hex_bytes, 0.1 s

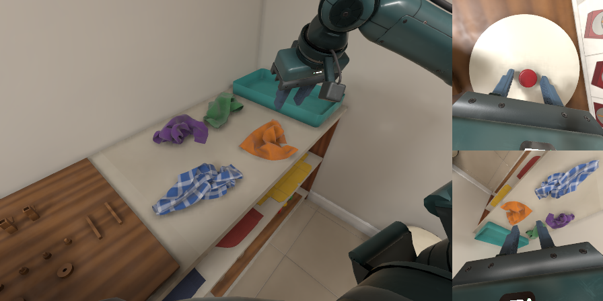R 132 219 408, -8 90 43, -96 5 -28, 36. L -824 544 -186, -29 95 -9, -30 0 95, 54. Base. Camera 1431, 0 66 75, 100 0 0

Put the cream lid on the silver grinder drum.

800800800800800800ACD7FF7FD80A800800800813800800800
